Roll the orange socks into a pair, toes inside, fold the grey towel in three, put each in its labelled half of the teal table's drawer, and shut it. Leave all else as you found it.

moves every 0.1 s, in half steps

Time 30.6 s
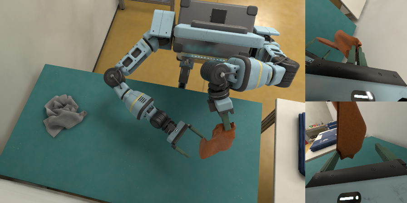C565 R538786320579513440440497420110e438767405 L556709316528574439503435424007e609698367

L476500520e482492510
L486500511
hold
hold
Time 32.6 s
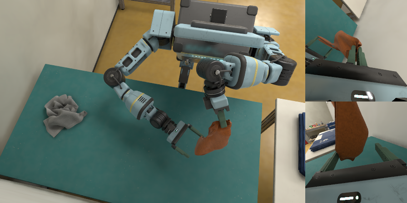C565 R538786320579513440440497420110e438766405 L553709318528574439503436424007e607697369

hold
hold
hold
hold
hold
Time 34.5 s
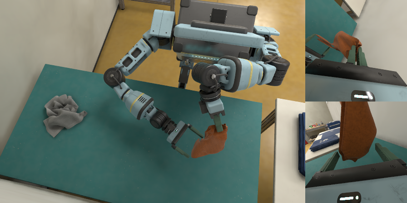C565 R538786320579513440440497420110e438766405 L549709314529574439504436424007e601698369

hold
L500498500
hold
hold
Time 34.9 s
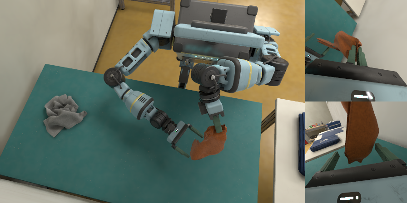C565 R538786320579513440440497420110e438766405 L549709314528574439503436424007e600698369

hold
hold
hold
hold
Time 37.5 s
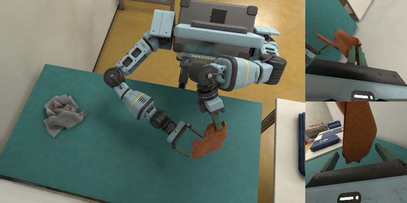C565 R538786320579513440440497420110e438766405 L549709317533574441517434427007e599698370

L499500506499492504500e498492509
L498500502500496502500
L500500500
hold
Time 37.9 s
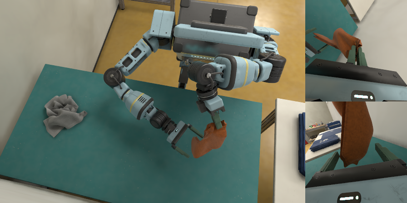C565 R538786320579513440440497420110e438767405 L549709318534574442522434428007e598696372

hold
hold
hold
hold
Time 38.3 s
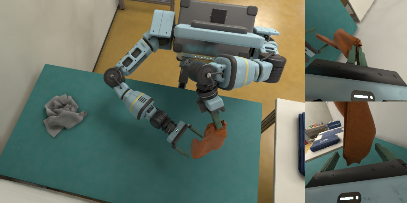C565 R538786320579513440440497420110e438767405 L549709318534574442522434428007e599696371

hold
hold
hold
hold
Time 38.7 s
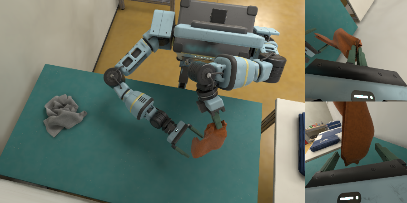C565 R538786320579513440440497420110e438767405 L549709318534574442522434428007e599696371

hold
hold
hold
hold
hold
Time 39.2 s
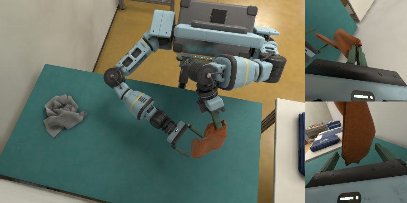C565 R538786320579513440440497420110e438767405 L549709318534574442522434428007e599696371

hold
hold
hold
hold
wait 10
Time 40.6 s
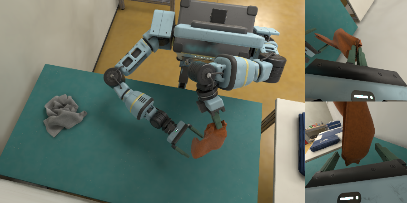C565 R538786320579513440440497420110e438767405 L549709318534574442522434428007e599696371

R500500500500500502472
hold
hold
hold
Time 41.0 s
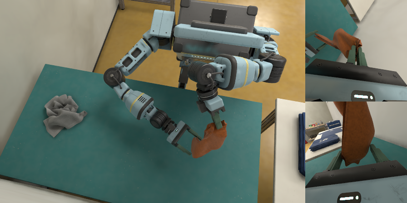C565 R538786320579513440440496420082e438766405 L549709318534574442522434428007e599696371

R500500500500500500473
hold
hold
hold
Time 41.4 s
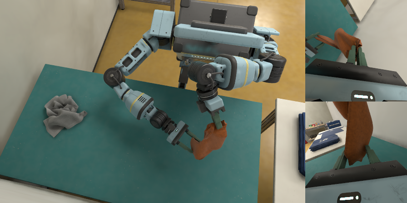C565 R538786320579513440440496420055e438766405 L549709318534574442522434428007e599696371

R500500500500500500473
hold
hold
hold
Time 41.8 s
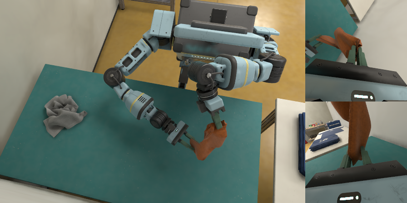C565 R538786320579513440440496420028e438766405 L549709318534574442522434428007e599696371

R500500500500500500490
R500500500500500500490
R500500500500500500491
R500500500500500500491
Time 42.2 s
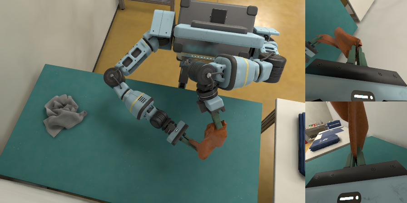C565 R538786320579513440440496420007e438766405 L549709318534574442522434428007e599696371

R500500500500500500495
hold
hold
hold
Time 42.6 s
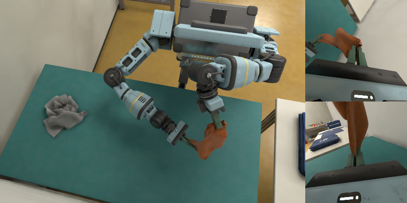C565 R538786320579513440440496420004e438766405 L549709318534574442522434428007e599696371

hold
hold
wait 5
R500500500533504473500 L500506500500508498500
R500500500566510447500 L502512498500518498500
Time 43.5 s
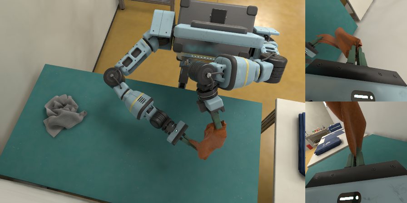C565 R538786320579513440439517423004e438766404 L549710318532574440518433428007e599697371

R500500498581512438500 L505512495498520500500
R500502498581510438500 L505508495498520500500
R498500498579512438500 L503508497500520498500
R498500498577512441500 L502508498500520498500
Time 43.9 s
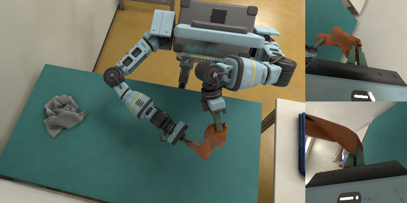C565 R538786320579513440452574452004e438764404 L550712317524573436508433426007e607698368

R500500500579512438500 L502510498498518498500
R500500500581512438500 L502510498498520498500
R500500500581512438500 L503518497498520498500
R500500498580512436500 L502526498498520498500
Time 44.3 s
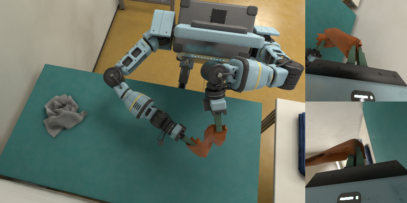C565 R538785320579513440497598518004e438765404 L550715316514571431495431427007e614699366

R500502498580512436500 L502526498498518498500
R498502498581512438500 L502524500498518498500e533508491
R500500500579512438500 L511526512498520498500e543508493
R500500500579512438500 L522528526498520498500e556512492
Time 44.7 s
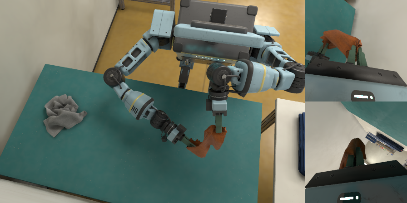C565 R538786320579513440540563567004e438766404 L551721318505570429484430430006e621702363

R500502500580512436500 L527530531498520502500e562516493
R500500498580514436500 L525530531497522505500
R500502500581512438500 L521534532497522507500
R500500500581512438500 L519534533498522509500
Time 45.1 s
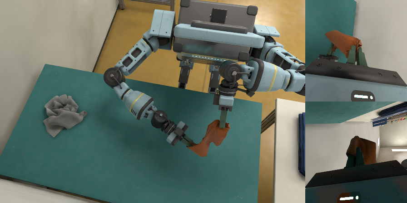C565 R538785320579513441561492579004e438766404 L556728325490568427476428436006e635706362

R498502500580512436500 L516534529500522508500
R500502500580514436500 L514536528500524508500
R500502500581514438500 L512536526498524509500
R500500500581512438500 L512536526498522509500
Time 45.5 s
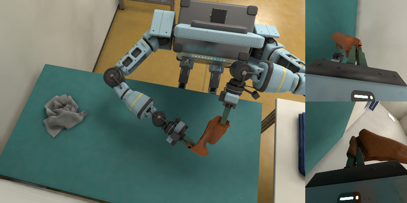C565 R538785320579513440551432553004e438766404 L559735330476566429470425441006e647714361

R500502500580512436500 L509538525500522508500
R500502500580514436500 L507538523500522508500e549532508
R500502500581514438500 L506538519500524508500
R500500502581512438500 L506538517502522508500
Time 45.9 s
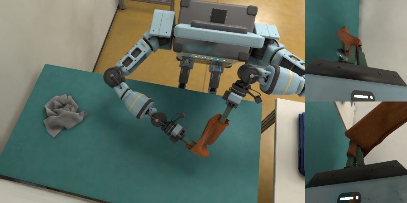C565 R538785320579513440508401488004e438766404 L561744335458563435465423447006e658721362

R500502500580512436500 L505540515502518508500
R500502500580514436500 L503540514500512508500
R500502500581514438500 L501540512500506508500
R500500502581512438500 L500538510499502506500
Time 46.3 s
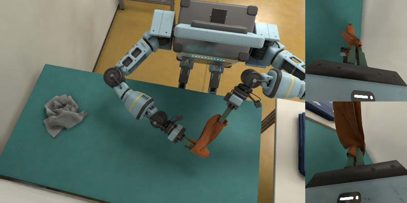C565 R538786320579513440463432436004e438766404 L562752338450561438466420450006e664729363

R500500502579512438500 L498538509499500506500
R500502500581514438500 L497538507499500504500e503522497
R500502500581514438500 L495538507499500504500e502518498
R502500502580514436500 L495536505497500507500
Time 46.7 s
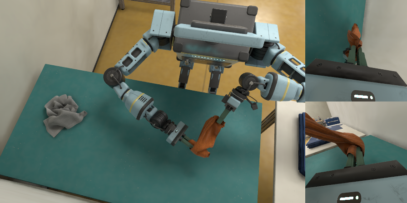C565 R538786320579513440441492420004e438765404 L561759340448558438469419450006e665734363

R502500502580514436500 L494536501e497538495
R500498502581514438500e500494500 L494534499499500504500e494548489
R500500500579512438500 L492534500499500506500e494554493
R500498500577514439500 L491532498497500507500e495556495
